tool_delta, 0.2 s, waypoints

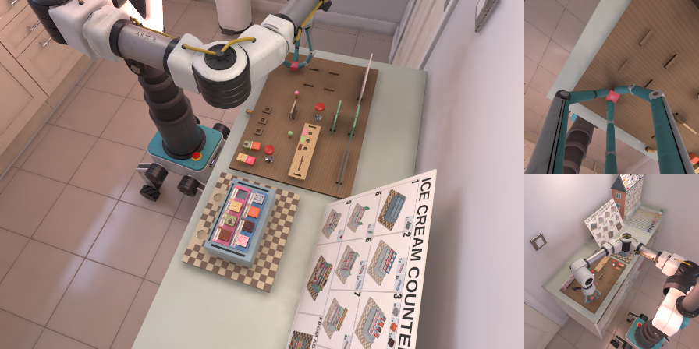R 74 721 778, 0 100 0, -19 0 -98, 17, tips 0 -13 198, 14 5 199, -16 6 199. Base. Camera 1615, -3 88 48, 100 4 0

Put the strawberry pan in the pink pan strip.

R497529470500500501485t500501500i490498497m510497497 B500500500
